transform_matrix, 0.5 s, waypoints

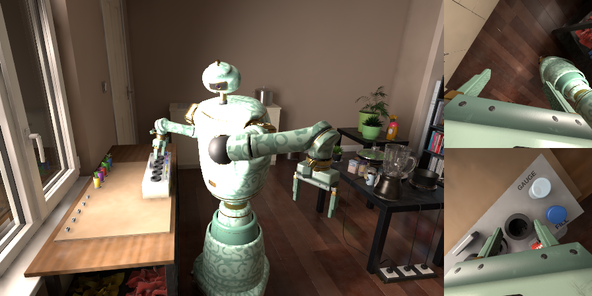R 153 -573 128, 9 -15 -98, -87 -49 0, 67. L 212 580 342, 0 0 -100, 0 -100 0, 110. Base. Camera 878 970 772, -59 -73 -33, -78 62 1
right matrix: 0.486 -0.870 0.085 0.153 -0.857 -0.493 -0.150 -0.573 0.173 0.000 -0.985 0.128; gripper: 0.067
left matrix: 1.000 0.000 -0.003 0.212 0.000 -1.000 0.003 0.580 -0.003 -0.003 -1.000 0.342; gripper: 0.110
base: 0.000 0.000 0.000

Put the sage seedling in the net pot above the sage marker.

right matrix: 0.561 -0.805 0.194 0.196 -0.759 -0.594 -0.266 -0.624 0.329 0.002 -0.944 0.195
left matrix: 1.000 0.000 -0.001 0.213 0.000 -1.000 0.000 0.580 -0.001 0.000 -1.000 0.343
